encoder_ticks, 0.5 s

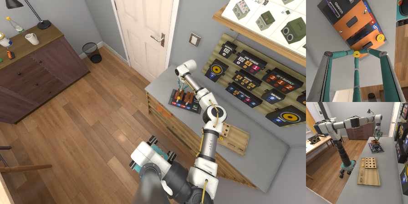R joints 91 -12 -97 56 93 -86 -67, 629 184 95, -1 -3 -100, -69 72 -2, 18, tips 0 -16 199, 15 6 198, -13 6 198. Torso joints 363. Base. Camera 50 36 1045, 31 26 -92, 63 -77 0
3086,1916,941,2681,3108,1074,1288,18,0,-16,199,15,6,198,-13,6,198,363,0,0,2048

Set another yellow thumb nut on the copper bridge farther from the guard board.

3093,1923,927,2672,3147,1095,2158,4,0,-7,197,4,-2,194,-2,-2,194,363,0,0,2048
